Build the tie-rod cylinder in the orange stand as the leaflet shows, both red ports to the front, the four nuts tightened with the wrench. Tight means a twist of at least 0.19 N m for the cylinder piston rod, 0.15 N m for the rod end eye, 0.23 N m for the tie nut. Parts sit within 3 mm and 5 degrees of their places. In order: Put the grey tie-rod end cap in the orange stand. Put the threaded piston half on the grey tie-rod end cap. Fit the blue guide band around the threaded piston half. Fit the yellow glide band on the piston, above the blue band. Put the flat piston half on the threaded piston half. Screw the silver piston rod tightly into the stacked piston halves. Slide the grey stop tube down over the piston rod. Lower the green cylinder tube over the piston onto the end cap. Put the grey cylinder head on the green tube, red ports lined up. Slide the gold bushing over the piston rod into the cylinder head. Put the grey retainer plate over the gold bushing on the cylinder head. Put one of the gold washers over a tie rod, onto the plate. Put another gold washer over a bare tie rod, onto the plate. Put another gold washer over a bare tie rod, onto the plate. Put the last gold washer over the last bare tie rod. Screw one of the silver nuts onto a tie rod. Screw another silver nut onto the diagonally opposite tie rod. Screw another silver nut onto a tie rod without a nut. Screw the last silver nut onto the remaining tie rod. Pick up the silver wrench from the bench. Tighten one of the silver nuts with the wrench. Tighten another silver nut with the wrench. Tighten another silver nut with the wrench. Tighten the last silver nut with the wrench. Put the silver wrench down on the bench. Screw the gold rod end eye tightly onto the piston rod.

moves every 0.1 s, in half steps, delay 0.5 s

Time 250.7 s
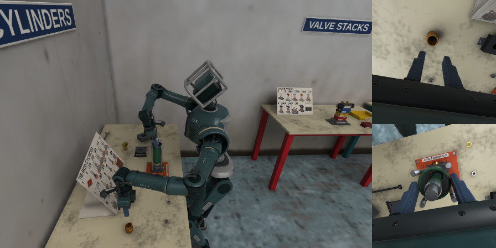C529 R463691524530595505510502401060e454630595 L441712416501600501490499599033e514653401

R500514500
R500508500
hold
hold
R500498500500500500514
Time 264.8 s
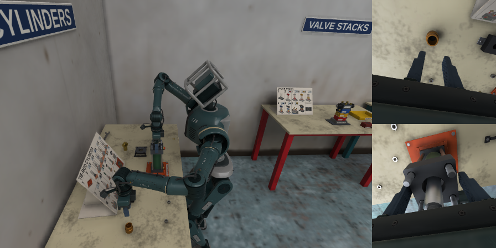C529 R461697523499600500489500599092e464609591 L441712416501600501490499599033e514653401

R498472501 L499522498500500500519
R498442501 L497546497
R498426501 L496560495
R497424503 L497562497
R485418517 L499554498e494508502
R472420536 L500540500
R456450560 L498518501
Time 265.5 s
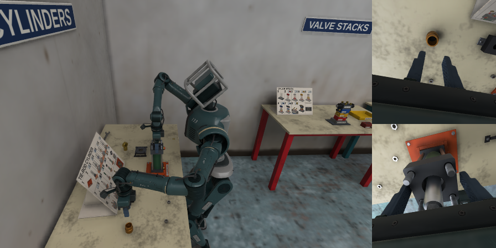C529 R461693523499600499489501599092e465606593 L441715415501600501490499599038e514654402

R443488576502500499500e507512564 L500506500
R441520581e501522560
R444542578e497532555
R448558572
R453566568
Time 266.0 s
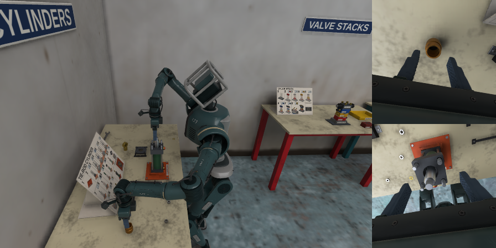C529 R457671529499600499489501599092e470603604 L440729415501600501490499599052e512657402

R455572564500498500500
R456576560
R457578557
R460578556
R462580555e489556526
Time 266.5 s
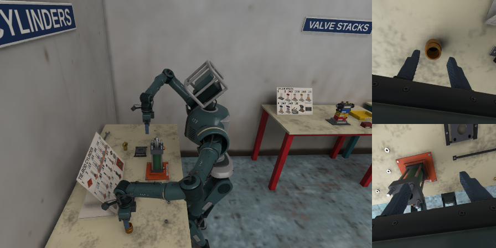C529 R441681550499600500489500599092e469612619 L440729415501600501490499599052e512657402

R463580552e487560521
R468570544
R476552532
R486528519e496526506
R496510506502500499500
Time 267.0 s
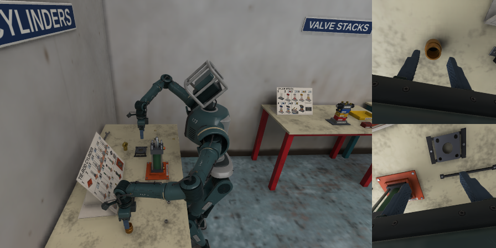C529 R429702566500600500488500599092e466626628 L440729415501600501490499599052e512657402

hold
hold
hold
hold
L500518500498498501500
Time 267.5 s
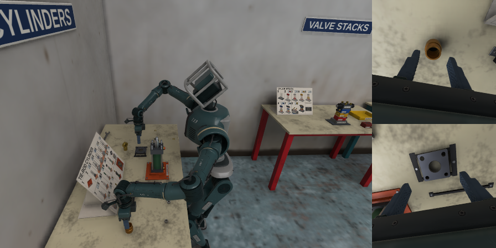C529 R423716575500600500488500599092e465634631 L440729415501600501490499599052e512657402

L499538498
L501542497498500501500
L502532499
L501518502
hold
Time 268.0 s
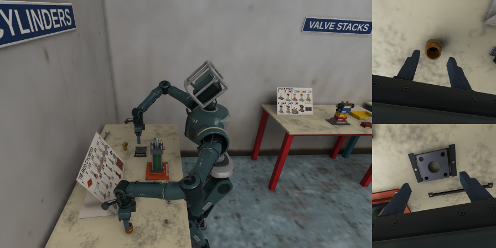C529 R423716575500600500488500599092e465634631 L440731415500600500489500599052e512657402

hold
hold
hold
hold
hold
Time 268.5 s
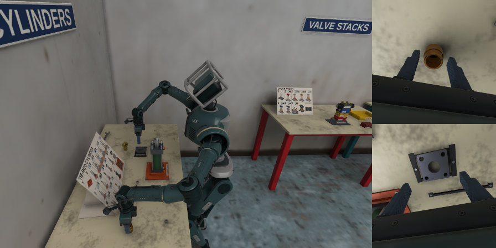C529 R423716575500600500488500599092e465634631 L440738415500600499489501599052e511660403

L502500499
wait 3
L500500500500498500496
hold
L500500500500500500496
L500500500500500500496
hold
L500500500500500500496
hold
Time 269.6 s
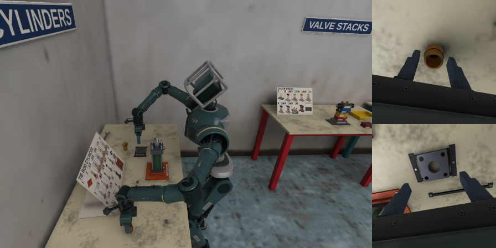C529 R423716575500600500488500599092e465634631 L441738415500600499489501599048e511660403

L500500500500500500496
hold
L500500500500500500496
hold
L500500500500500500496
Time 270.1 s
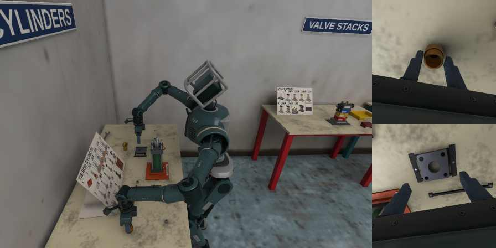C529 R423716575500600500488500599092e465634631 L441738415500600499489501599040e511660403

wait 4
L501474508500504500500
L504448520500510500500
L508432544500516500500
L513430568500520500500
L514434581500522500500
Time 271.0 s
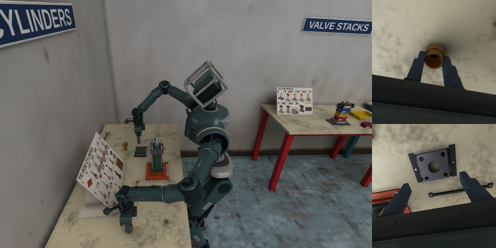C529 R423716575500600500488500599092e465634631 L441738415500600500489500599032e511660403

L517436586502524499500e488478503
L518440590502524499500e481478506
L517440588500524500500e478482509
L517440588499524498500e470484512
L517442588501524497500e464480517
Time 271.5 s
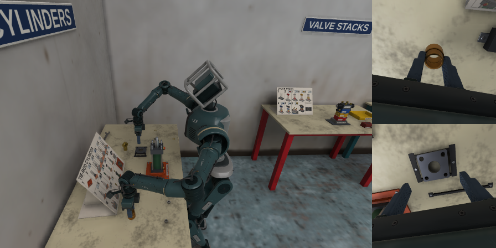C529 R423716575500600500488500599092e465634631 L443721429499600499504501600032e513655402

L518442590502524499500e461478521
L516440589502524499500e455472528
R500498500 L517440588500524500500
L517442588500524500500
L517442588502524499500
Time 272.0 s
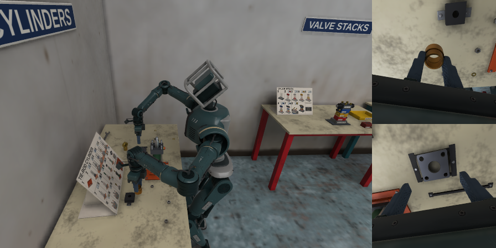C529 R423716575500600500488500599092e465634630 L448705453500600499527501596032e506650405

L517442588502522499500
L516440589500522500500
L517440588500524500500e452456561
L517440588502524499500
L517442588502524499500
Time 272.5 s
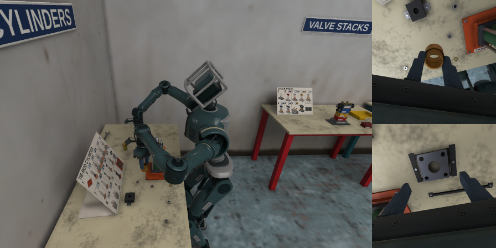C529 R423716575500600500488500599092e465634631 L452690475500600500546501589032e495644412

L517442588500524500500
L517446588500524500500e469458580
L517456586500522500500e475464575
L515474576502518499500e479476569
L509502548502512499500
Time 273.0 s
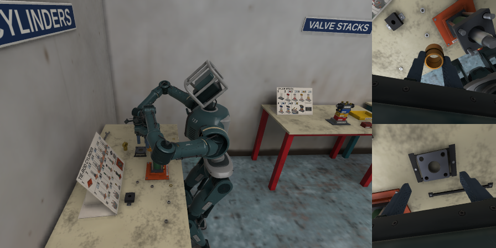C529 R423716575500600500488500599092e465634630 L457672502500600500567500575032e479632432

L504524520
L502522504501502502500
L500508500
hold
hold
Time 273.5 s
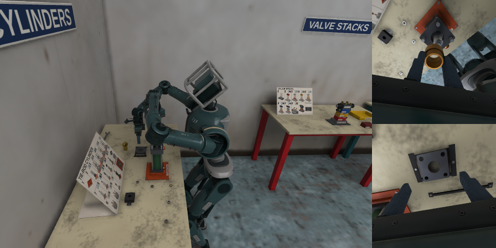C529 R423716575500600500488500599092e465634630 L461663523500600500579500561032e472624450

L502506499
L504514498502500499500
L504524498
L501530497
L502528499
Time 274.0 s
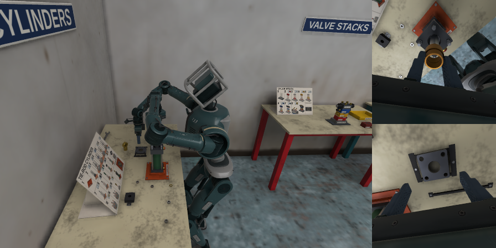C529 R423716575500600500488500599092e465634631 L461667524500600500580500560032e471626450

L500522500
L500518500
L500518500
L500524500
L500530500e498510496
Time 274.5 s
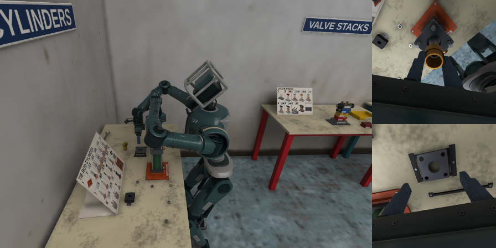C529 R423716575500600500488500599092e465634631 L462673523500600501580499560032e471630449

L500520500
L500506500
hold
hold
L498516501
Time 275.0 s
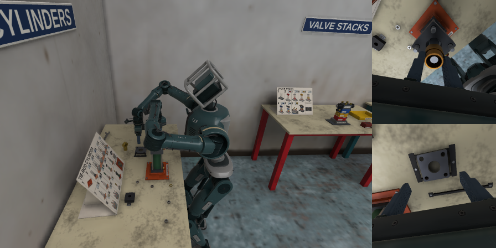C529 R423716575500600500488500599092e465634631 L462680523500600501580499560032e470633448

L498534501
L500532500
L500520500
L500516500
L500518500
L498524501
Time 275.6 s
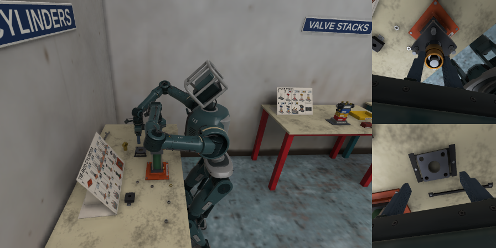C529 R423716575500600500488500599092e465634631 L462683523500600501580499560032e469635448

L499528503
L499518503
L499506503
hold
hold
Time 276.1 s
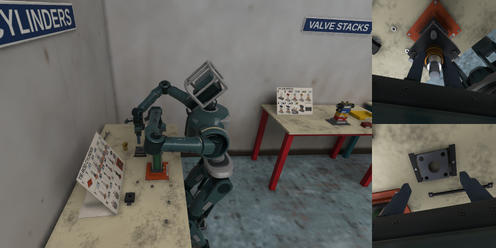C529 R423716575500600500488500599092e465634631 L462690523500600501580500560032e469638448

L498502501500500500510
L498502501500500500506
hold
hold
hold
hold
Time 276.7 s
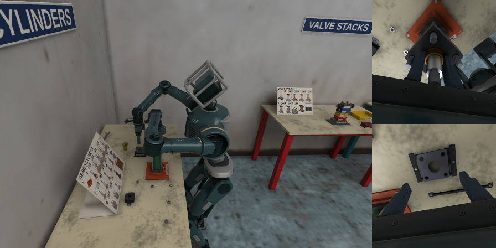C529 R423716575500600500488500599092e465634631 L462693523500600500580500560032e468639448

R502524499500500500506 L500472500e504480498
R504548500 L500442500e508462499
R504560500 L500428500
R504562498e493546503 L500428496500496500500
R502554499 L497434471500492500500
R501540502 L492446445500486500500
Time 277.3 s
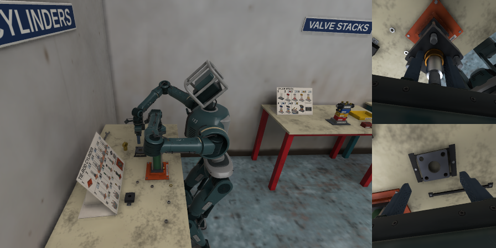C529 R423716575500600500488500599092e465634631 L462693523500600500580500560038e468640448

R499520498 L490480420500484500500
L490514404500484500500e539518418
R500500500 L489538401499482498500e545528416
L488548405499482498500e547534422
L490554409498482501500
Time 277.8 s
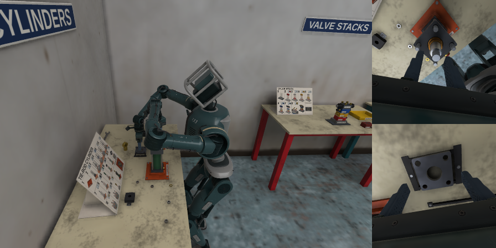C529 R424732575500600500488500599098e462644629 L461674519500600501577500564038e473630443

L491556411498484501500
L491560412500484500500
L490564415500482500500
L491568421498482501500
L491572426497484499500
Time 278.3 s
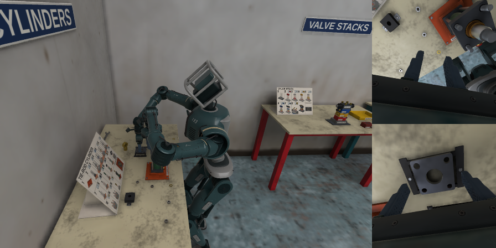C529 R424734575500600500488500599098e462645629 L458680494500600501565499576038e486638421

L493580436499484498500e541526474
L495586446500482500500
L496578465499484503500
L499564481498490501500
L499536492500494500500
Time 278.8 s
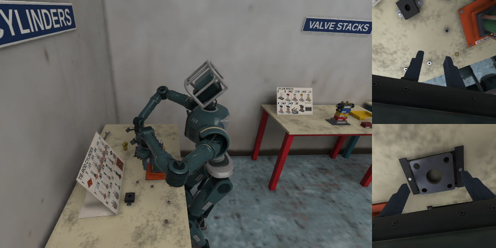C529 R424734575500600500488500599098e462645629 L456698470500600500552500585038e501649408

L499510498
hold
hold
R498516501498502501500
R498532501498506501500
